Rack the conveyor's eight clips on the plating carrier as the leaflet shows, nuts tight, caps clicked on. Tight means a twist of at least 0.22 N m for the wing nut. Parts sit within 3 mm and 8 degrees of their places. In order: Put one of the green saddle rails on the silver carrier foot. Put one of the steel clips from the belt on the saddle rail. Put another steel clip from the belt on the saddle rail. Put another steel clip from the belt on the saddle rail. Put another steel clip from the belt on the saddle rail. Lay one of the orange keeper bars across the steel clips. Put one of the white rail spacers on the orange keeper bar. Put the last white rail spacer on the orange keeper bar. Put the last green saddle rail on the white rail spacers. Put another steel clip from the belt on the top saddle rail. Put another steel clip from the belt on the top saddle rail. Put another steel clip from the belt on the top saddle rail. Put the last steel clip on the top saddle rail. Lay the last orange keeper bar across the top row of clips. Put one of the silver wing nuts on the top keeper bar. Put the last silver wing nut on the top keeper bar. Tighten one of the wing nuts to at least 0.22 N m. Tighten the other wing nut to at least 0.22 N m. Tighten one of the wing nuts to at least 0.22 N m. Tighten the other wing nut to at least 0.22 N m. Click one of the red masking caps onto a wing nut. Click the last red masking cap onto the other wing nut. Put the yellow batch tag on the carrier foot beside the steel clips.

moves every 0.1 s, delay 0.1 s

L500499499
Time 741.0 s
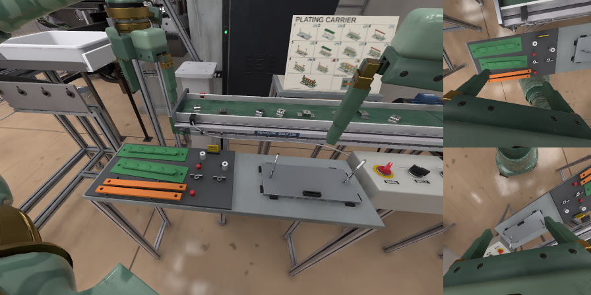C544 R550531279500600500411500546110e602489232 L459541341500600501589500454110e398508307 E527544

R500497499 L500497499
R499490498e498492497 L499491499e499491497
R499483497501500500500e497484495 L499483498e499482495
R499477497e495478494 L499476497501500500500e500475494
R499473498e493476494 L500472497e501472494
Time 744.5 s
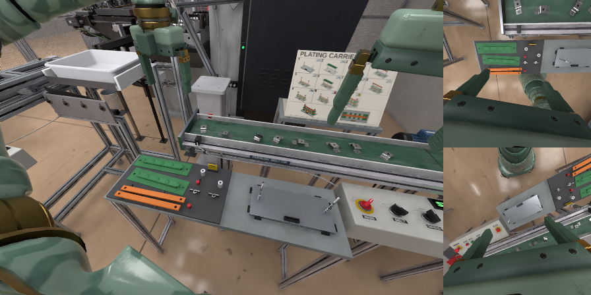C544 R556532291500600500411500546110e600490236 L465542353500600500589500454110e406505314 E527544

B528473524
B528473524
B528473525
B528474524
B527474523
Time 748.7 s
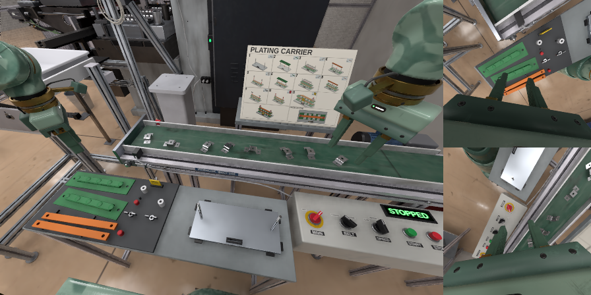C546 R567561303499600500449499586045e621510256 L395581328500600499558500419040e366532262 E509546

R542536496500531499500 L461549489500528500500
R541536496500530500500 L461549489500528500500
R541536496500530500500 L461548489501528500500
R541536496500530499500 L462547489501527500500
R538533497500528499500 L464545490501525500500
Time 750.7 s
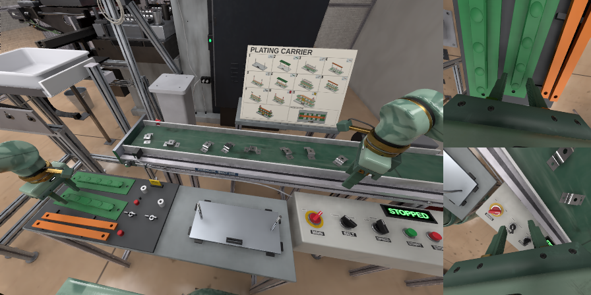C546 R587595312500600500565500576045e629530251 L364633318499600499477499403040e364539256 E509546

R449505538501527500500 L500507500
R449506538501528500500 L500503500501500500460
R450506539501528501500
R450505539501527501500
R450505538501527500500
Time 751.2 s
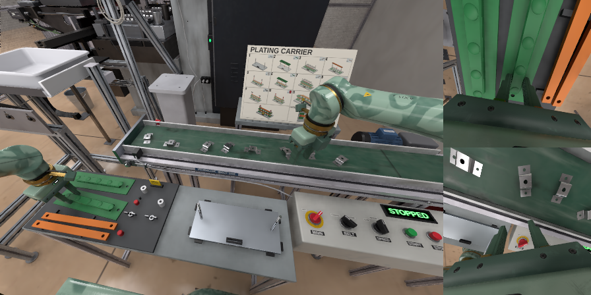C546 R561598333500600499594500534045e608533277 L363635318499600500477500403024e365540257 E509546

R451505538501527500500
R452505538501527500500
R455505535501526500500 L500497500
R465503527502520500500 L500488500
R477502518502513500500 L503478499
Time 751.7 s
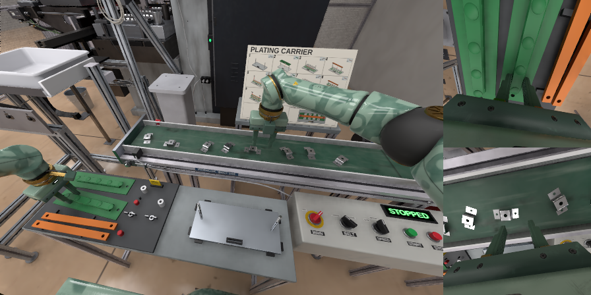C546 R536601353500600499599500486045e577538292 L363635318498600500477500403024e365540257 E509546

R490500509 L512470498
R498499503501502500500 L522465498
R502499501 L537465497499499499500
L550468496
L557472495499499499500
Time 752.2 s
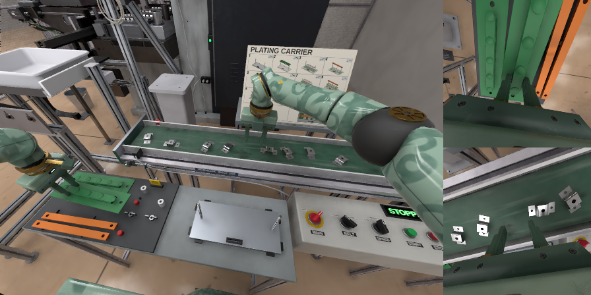C546 R531601357500600500597500478045e566539294 L375618317498600501478500403024e363538250 E509546

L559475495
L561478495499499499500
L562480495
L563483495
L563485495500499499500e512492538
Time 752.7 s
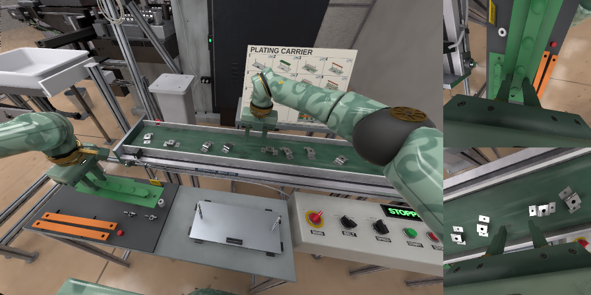C546 R531601357500600500598500478045e566539294 L407607315498600501480501402024e364537257 E509546

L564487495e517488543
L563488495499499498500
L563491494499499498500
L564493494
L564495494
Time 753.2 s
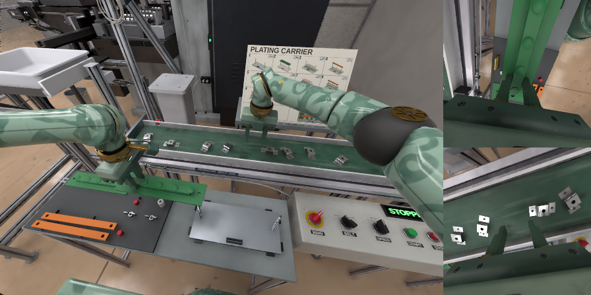C546 R531601357500600500598500478045e566539294 L441601313499600502482501402024e375532280 E509546

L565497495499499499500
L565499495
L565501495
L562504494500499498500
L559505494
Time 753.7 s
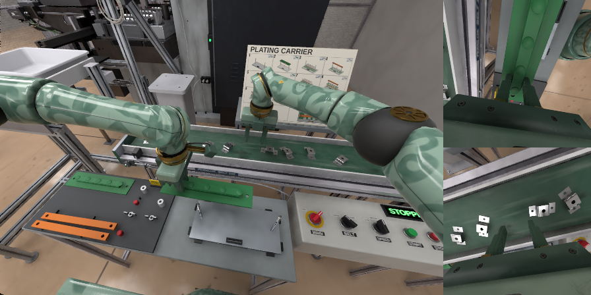C546 R531601357500600500598500478045e566539294 L475601311498600501483501401024e403528304 E509546

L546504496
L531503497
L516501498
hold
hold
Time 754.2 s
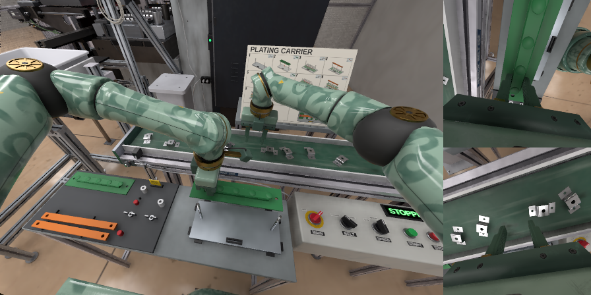C546 R531601357500600500598500478045e566539294 L493603309499600501484501401024e423528312 E509546

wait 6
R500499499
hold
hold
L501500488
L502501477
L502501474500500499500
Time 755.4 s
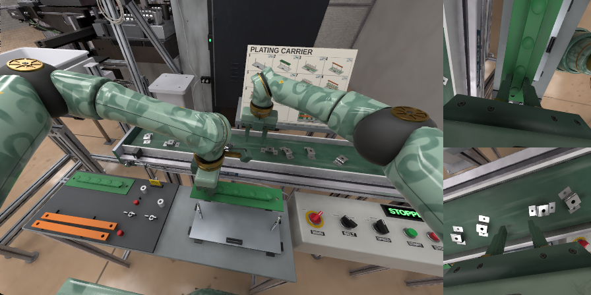C546 R531601356500600500598500478045e566539294 L493603307500600501484501401024e424528312 E509546

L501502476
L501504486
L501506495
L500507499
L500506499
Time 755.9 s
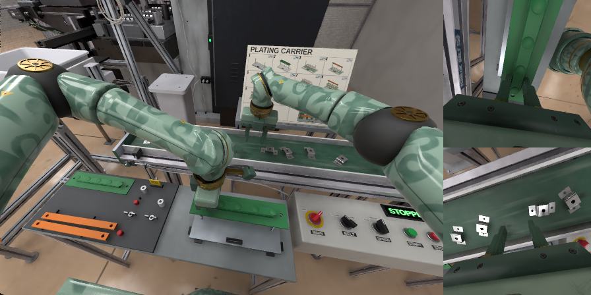C546 R531601356500600500598500478045e566539294 L494606298500600501484501401024e426529313 E509546

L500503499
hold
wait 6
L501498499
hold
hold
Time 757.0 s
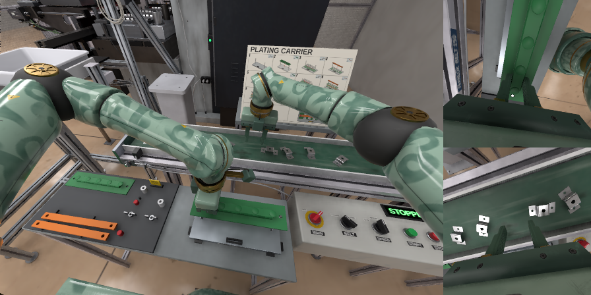C546 R531601356500600500598500478045e566539294 L494608298500600501484501401024e427531313 E509546

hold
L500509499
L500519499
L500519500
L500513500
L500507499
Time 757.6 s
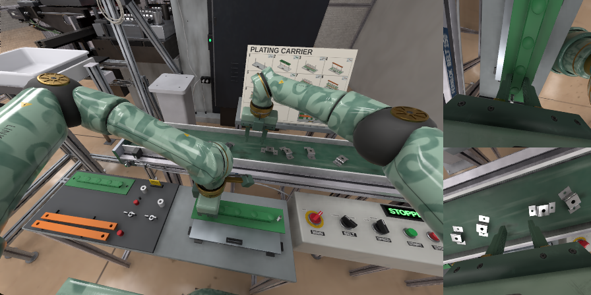C546 R531601356500600500598500478045e566539294 L494614298500600501484501401024e427535313 E509546

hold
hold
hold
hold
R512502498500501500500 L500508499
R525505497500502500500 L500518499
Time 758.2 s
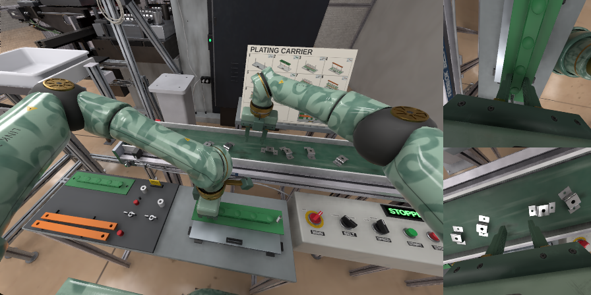C546 R532601356500600500598500478045e566539294 L494616298500600501484501401024e428537313 E509546

R536507497500503500500 L501524499
R538509497500504500500 L500526499
R527512497500503500500 L500525500
R512516498 L500521499
R503517499 L500515499
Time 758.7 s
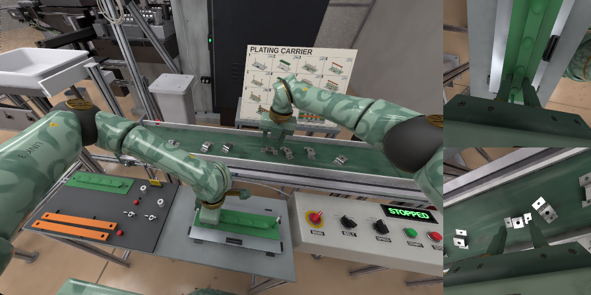C546 R547607355499600500596501473045e579541291 L494630298500600501484501401024e429546313 E509546

R500516499 L499510500
R499510499
R500503499500500500460 L500501499500500500514
R500499499500500500460
R500499499500500500469
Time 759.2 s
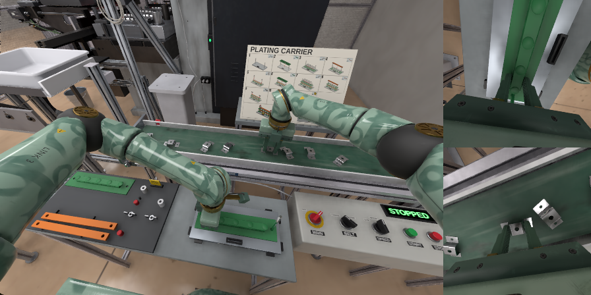C546 R548612355500600500596500473029e579545291 L494634298500600501484501401038e429550312 E509546

hold
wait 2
R500499500 L500497499
L500487499
R500497500 L500476500
R500489499 L500465500
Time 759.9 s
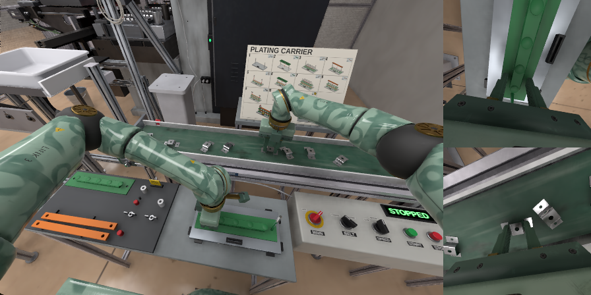C546 R548612355500600500596500473029e579545291 L494632298500600501484501401038e429548312 E509546

R500481498500501500500 L500458500500500500507
R497475491500506500500 L498455501
R494473481500512500500 L495454505
R491474468500520500500 L487457513500499500500
R488478457499527500500 L479462522500497501500
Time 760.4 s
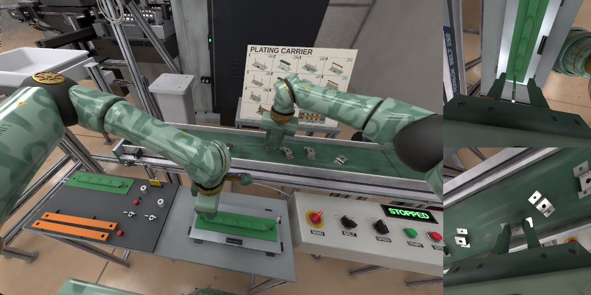C546 R547602351500600501593500464029e584539290 L493610299501600501484501401045e425532313 E509546

R486483453499530500500 L470470532499496501500
R486487453499531501500e522503489 L463476540500496500500
R486492452499531501500e518508490 L459482544500496500500
R486495451499531500500 L458487545500496501500
R486500452499531500500 L458491546500496501500
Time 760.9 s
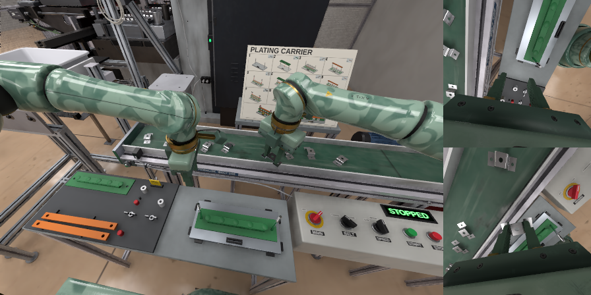C546 R540594327500600502561501421029e597538284 L476595317501600501491501400045e406524306 E509546

R486505452498531501500 L457494547500495500500
R485512452498531501500 L456497546500495500500
R486520453499530500500 L456499546501495501500
R488531458499527500500 L456501547501495501500
R490541466499522501500 L457503547501496501500
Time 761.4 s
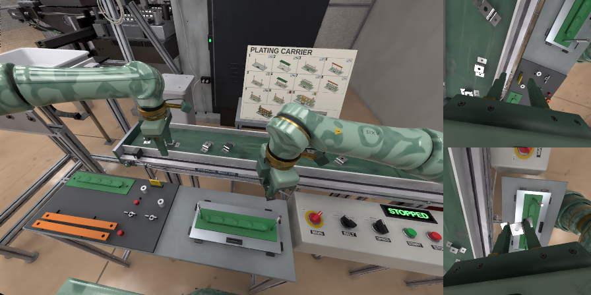C546 R532599302501600501509501400029e601548281 L453592342500600500499500400045e395526300 E509546

R493548477499515501500 L456506547501496501500
R496549487500508500500 L457508546501495501500
R498540494 L458512544501495501500
R499526498 L463516541501496501500
R500512499 L472518530501497501500
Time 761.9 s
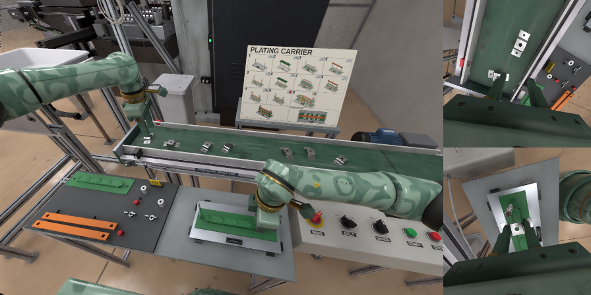C546 R529622292501600500484500401029e599565276 L430595366500600500507500400045e398532302 E509546

R500503499 L482516518
L491510508
hold
hold
R500500500
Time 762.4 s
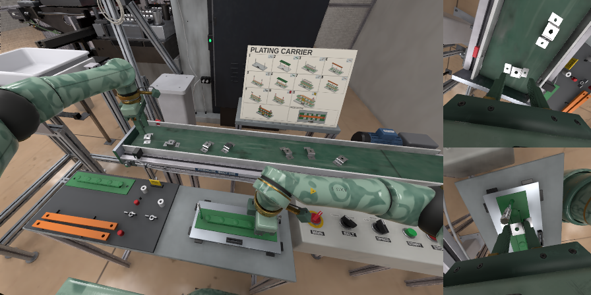C546 R529626292500600500484501401029e598567276 L421602375499600500510500400045e404537306 E509546

hold
hold
hold
R501507500500501500500 L500507500
R501515500 L500516501500501500500
R501518500 L500520501500502500500
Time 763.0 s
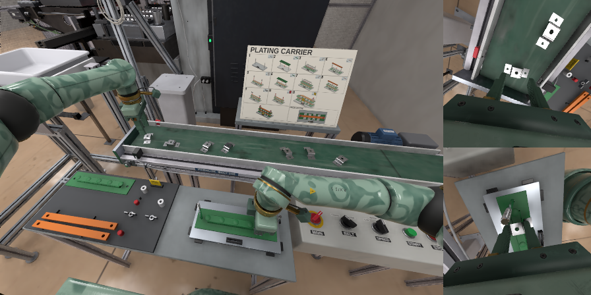C546 R529627292500600500484500401029e598568275 L421603375499600500510500400045e404538306 E509546

R501514499 L500519500500502500500
R500508499 L499516499
R500502499500500500512 L499512499
L500507500
R500500500
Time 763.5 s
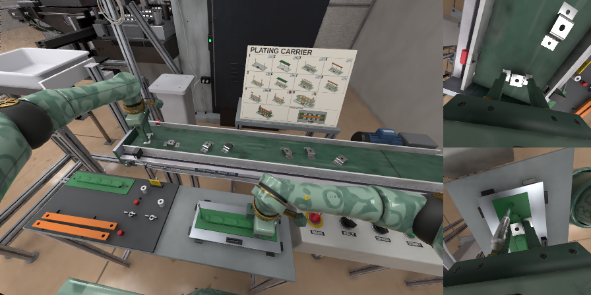C546 R529633292501600500483500401041e598571274 L421612376499600500508500400045e406543306 E509546

hold
L500499499500500500460
L500500499500500500460
L500500499500500500460
L500500500501500500490
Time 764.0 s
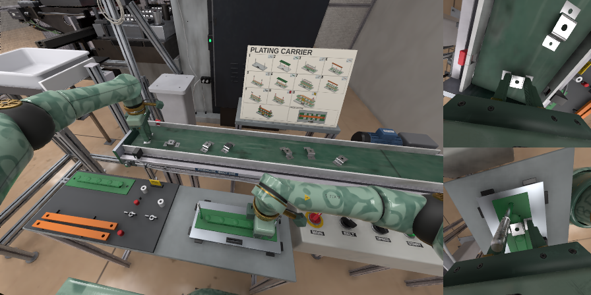C546 R529633292500600500483500401041e598571274 L421613376499600500508500400029e407543306 E509546

R500497500500500500504 L500500500500500500490
R500487500 L500500500500500500490
R501473501
R503456504500499500500
R505445509500498500500 L500498500e500495500
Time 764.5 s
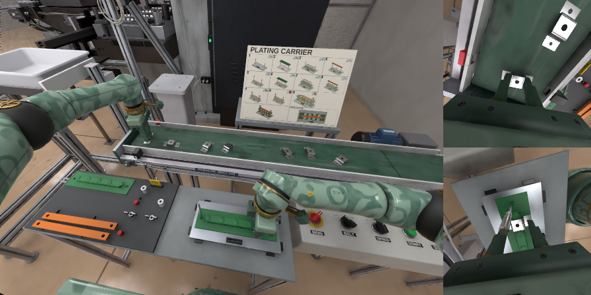C546 R529627292500600500483500401045e599568275 L421613376499600500508500400029e406543306 E509546

R511444518500496500500 L500490500
R517450527499494500500 L500479500
R524463539499492500500 L501469498
R529477549500490500500 L503464496
R532490554500488500500 L510469488500501500500
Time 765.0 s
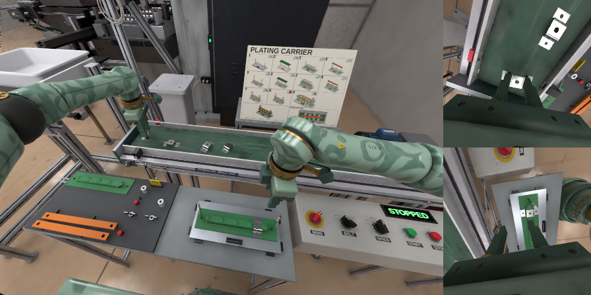C546 R537601304500600500493500400045e604550278 L421605376499600501508501400029e405538306 E509546

R533498556501488499500 L519476478499502500500
R534504557501488499500 L530482467499503500500
R534506557501488500500 L538486459499504499500
R533506555501488500500 L541490455499504499500e488487491
R531505551502489499500 L542493454499504500500
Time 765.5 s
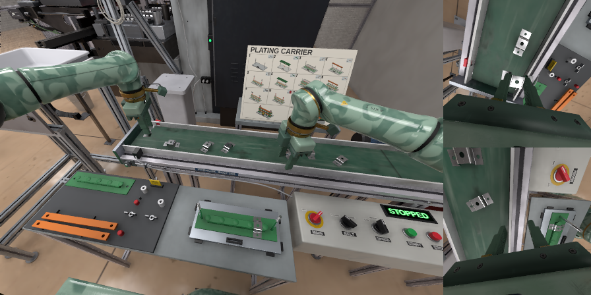C546 R554600334499600499515499401045e602544281 L434593363499600502503502400029e396531301 E509546

R525504541502492499500 L543495453499504500500
R517502528502494499500 L543497453499504499500
R508501514 L543499454499504499500
L543501453499504500500
L543503453499504500500
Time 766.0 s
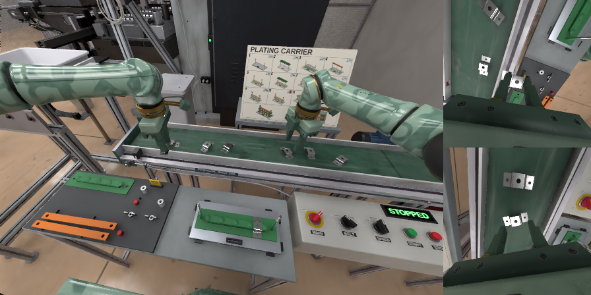C546 R565601352499600500529500404045e593542286 L457591339500600502496502400029e396525300 E509546

L543505454499504500500
L542509455499504499500
L542512455499504499500
L541517456499503499500
L538523458499503500500
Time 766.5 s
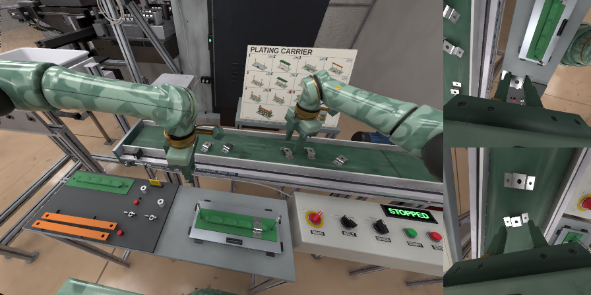C546 R565601353500600501529501404045e593542286 L479594315500600501489501401029e409524307 E509546

L531532465500503500500
L524539475500503499500
L514547485
L507551492
L502542497
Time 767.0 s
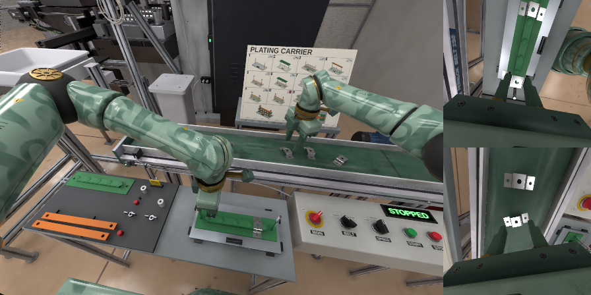C546 R565601353500600501529501404045e593542286 L494613299499600501484501401029e427534313 E509546

L500529499
L500514499
L500504499
hold
hold
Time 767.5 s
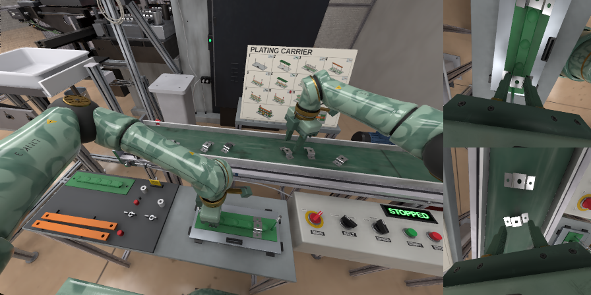C546 R565601353500600501529501404045e593542286 L495626298500600501484501401029e429544313 E509546

L500500500
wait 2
R499507500 L500508500
R497515501 L500516500
R497519501499500500500 L500517500
R498518500 L500513500
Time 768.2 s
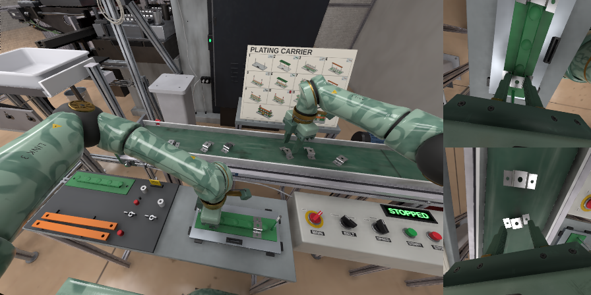C546 R564606353500600500529500404045e592544286 L495631298500600501484501401029e429547313 E509546

R499516499 L500507499
R499512500 L500502499500500500512
R499507500
hold
hold
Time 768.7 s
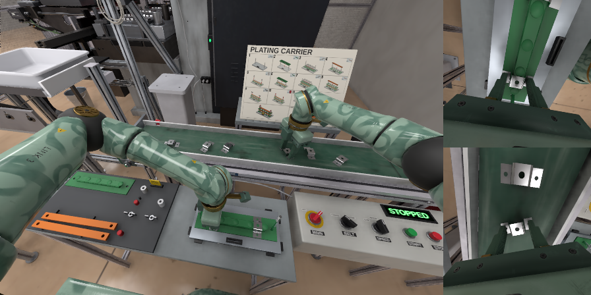C546 R564613353500600499529500404045e590548287 L495634298500600501484501401041e430550312 E509546

R501499499501500500460
R501499499500500500460
R500499499500500500471
R499499500
L500498499
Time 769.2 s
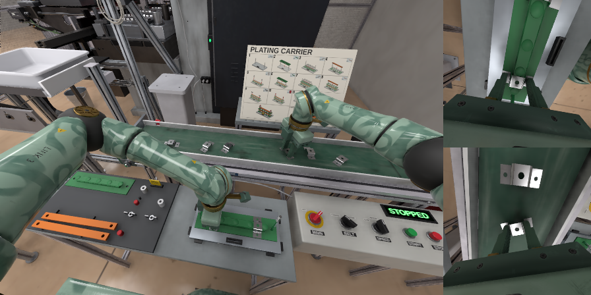C546 R564612353500600500528500404029e590548286 L495634298500600501484501401041e430550312 E509546

L500487500
L500475500
L500464499
R500498499 L500457500500500500504
R500489499 L498454502500502500500
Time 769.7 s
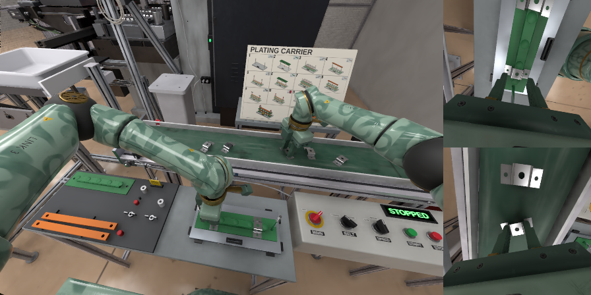C546 R564612353500600500528500404029e590548287 L495622298500600501484501401041e429543313 E509546

R499480499500501500500 L495455506499504501500
R495475493500502500500 L488461516499511501500
R488474484500503500500 L481469528500518500500
R479477472499506500500 L474479540500525500500
R470482461499508500500 L468488549500530500500
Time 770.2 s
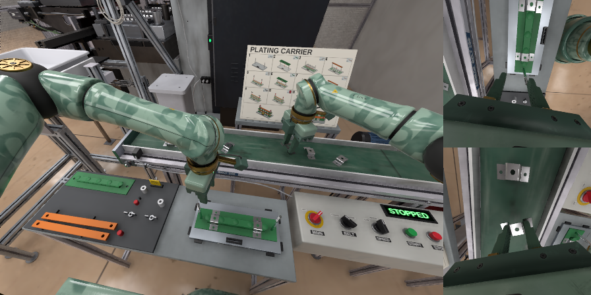C546 R561601349500600501525501403029e594543285 L489601308501600501464501407045e420528311 E509546

R465489455499509500500 L465496552500533500500
R464496452499510501500 L465500552500533500500
R463504451499511501500 L464503553501533501500
R463510452499510501500 L464505553501533501500
R464517452498510500500 L464506554501533500500
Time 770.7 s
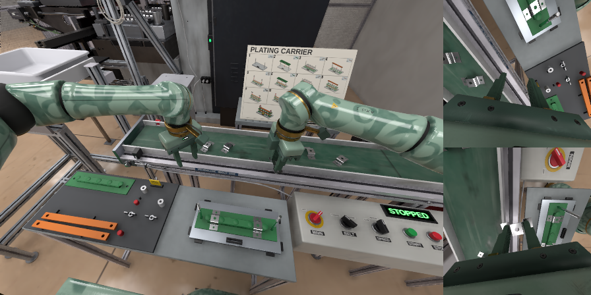C546 R542599325500600501507501400029e600544282 L470600336500600500417500444045e405534306 E509546

R465523454499510500500 L465506553501533500500
R467529456499509501500 L466505552501533500500
R470533460499508501500 L468503548501531500500
R473537464500507500500 L475501538502524500500
R476538469500506500500 L483499526502516500500
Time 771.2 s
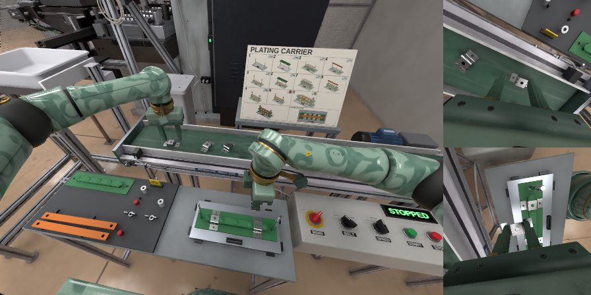C546 R525614302500600500490500401029e594557282 L451602363500600499400500499045e406542306 E509546

R483530478500505501500 L492499513501508501500
R490520486500503501500 L498499504
R495510492
hold
L500500499
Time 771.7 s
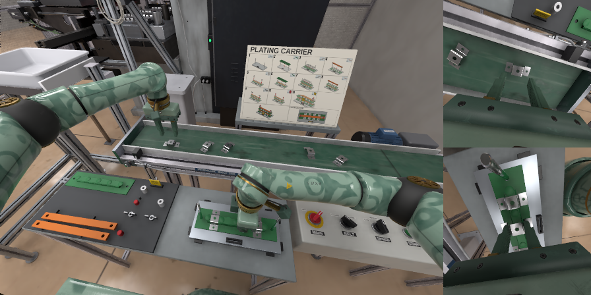C546 R518626294500600500484500401029e588568281 L448602368499600500401499510045e409543307 E509546

hold
hold
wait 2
R501508500 L500507499
R501516500500501500500 L500515497500501500500
R501517500 L499519497
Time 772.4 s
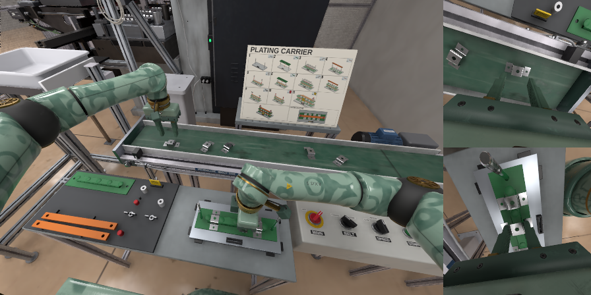C546 R518627294500600500484500401029e588569280 L448603367499600500400499510045e409543307 E509546

R500513499 L499518497500501500500e499506498
R500507499 L500516498
R500502499500500500512 L500513499
hold
L500501500
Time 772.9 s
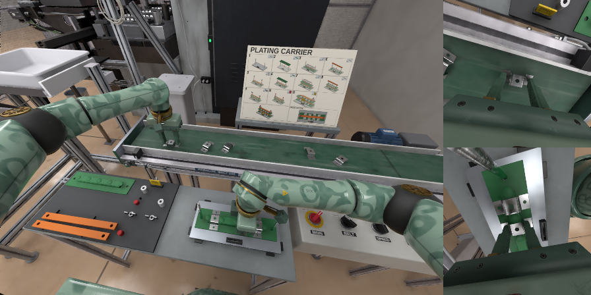C546 R518633294500600500483500401034e588572279 L448613366499600500401499511045e409548307 E509546

hold
L500499500501500500460
L500500500501500500460
L500500499500500500460
L500500499500500500490
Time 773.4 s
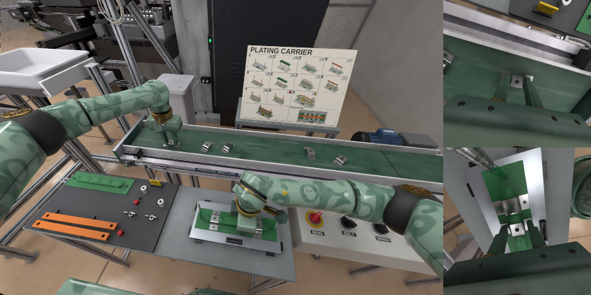C546 R518633294500600500483500401041e588572279 L448613367499600500401499511029e409548307 E509546

R500498500 L500500499500500500490
R500487500 L500500499500500500490
R502473500
R508458502
R516447503 L500498500
R529447505 L501489500
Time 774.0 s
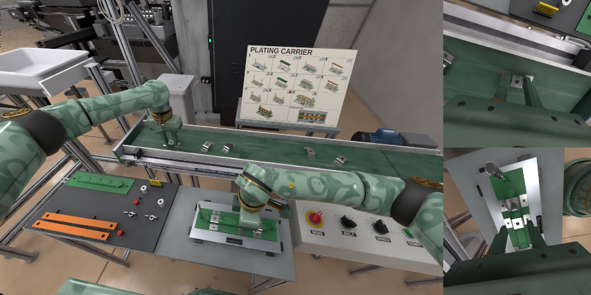C546 R520623294500600500483500401041e590566281 L448613366499600500401499511029e409548307 E509546

R541453507 L502478498500499500500
R551464509 L507470490500495500500
R558473510 L514468481500489500500
R562481511 L524472470499481500500
R563486511 L533478459499475500500
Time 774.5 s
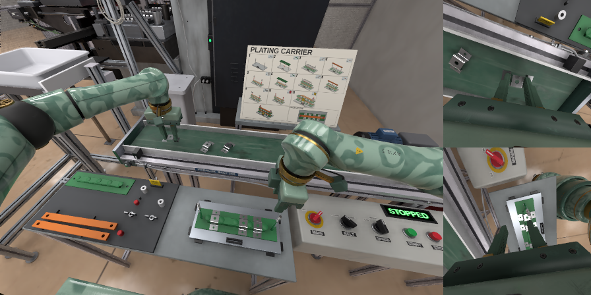C546 R542600298499600500483500401041e610550273 L451602363499600501400499503029e406542306 E509546

R564490512 L538484452499471500500
R564493512500500499500 L540490450499469500500e504480502
R563493512 L541496449499469500500
R560494511 L541500449499469500500
R547495508 L541505449499469500500
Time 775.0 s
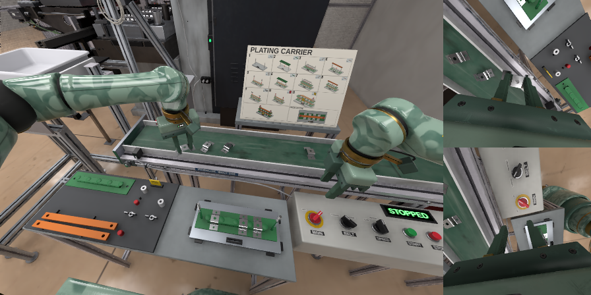C546 R576595304499600500483500401041e627543254 L471595339499600502412500452029e407532307 E509546

R531496505 L540509449499469499500
R515497502 L539515450499469499500
R505499501 L538520452499470500500
L536528455500472500500
L533536460500475500500
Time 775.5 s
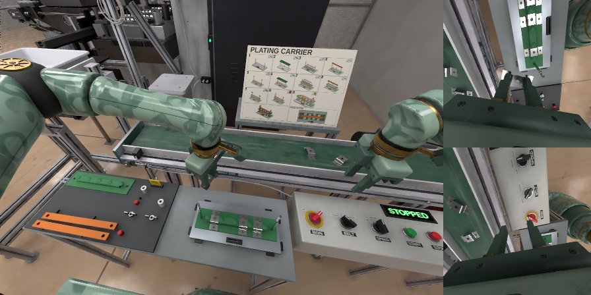C546 R590593307500600500483500401041e631540247 L493601313499600501452501413029e423528312 E509546

L526544467500480499500
L519548475500485499500
L512540484500491499500
L507529492500496499500
L502515497
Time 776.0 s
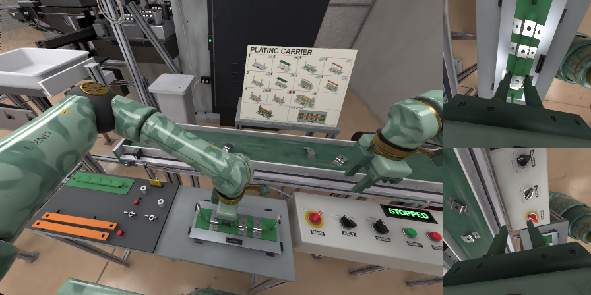C546 R590593307500600500483500401041e630540247 L505623297499600501483501402029e441540314 E509546

L500505499500499499500
L500500499
hold
hold
hold
